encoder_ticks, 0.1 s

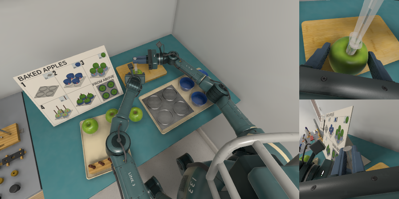R joints 77 22 -60 42 -35 46 -78, 734 -86 188, 49 87 -3, 87 -49 -2, 12. L joints 91 -2 -104 42 -99 27 24, 734 -87 69, 70 -45 -55, -54 -84 0, 78. Torso joints 250. Base. Camera 195 177 774, 42 -29 -86, -54 -84 2
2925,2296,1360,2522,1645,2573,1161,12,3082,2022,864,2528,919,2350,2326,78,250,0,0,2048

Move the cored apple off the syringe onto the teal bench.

2960,2299,1359,2527,1643,2573,1193,0,3070,2015,864,2514,931,2360,2308,67,250,0,0,2048
